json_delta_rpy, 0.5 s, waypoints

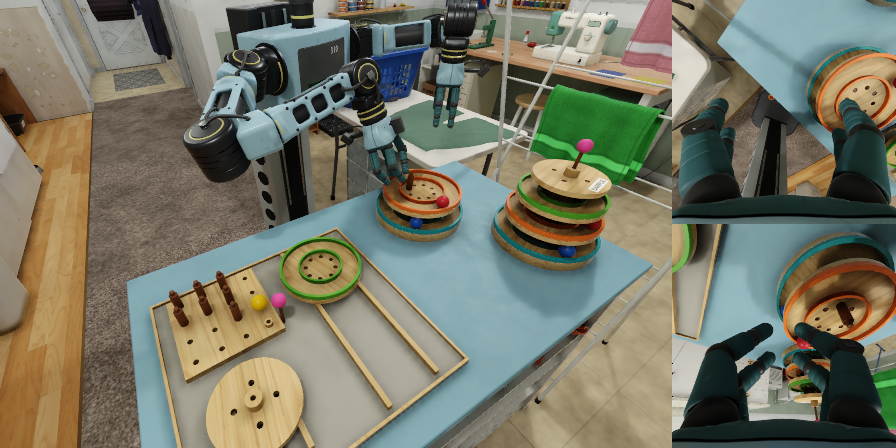R 442 -154 177, 40 12 -91, -27 96 1, 21, tips 19 -19 131, 19 19 131, -19 18 131, -19 -18 131. L 425 136 223, 0 0 -100, 41 -91 0, 112, tips 19 66 131, 19 -66 131, -19 -66 131, -19 66 131. Base. Camera 728 -740 555, -48 61 -63, 80 60 -3

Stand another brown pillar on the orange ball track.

{"right": {"position": {"x": -43.9, "y": -220.1, "z": -21.2}, "rotation": {"roll": -0.3, "pitch": 0.0, "yaw": -30.6}, "grip": 0.20, "thumb": {"thumb_x": 0.0, "thumb_y": -0.3, "thumb_z": 0.0}, "index": {"index_x": 0.0, "index_y": 0.4, "index_z": 0.0}, "middle": {"middle_x": 0.0, "middle_y": 0.6, "middle_z": 0.0}, "ring": {"ring_x": 0.0, "ring_y": -0.2, "ring_z": -0.2}}, "left": {"position": {"x": -0.1, "y": -0.3, "z": 0.0}, "rotation": {"roll": 0.1, "pitch": 0.0, "yaw": 0.0}}}
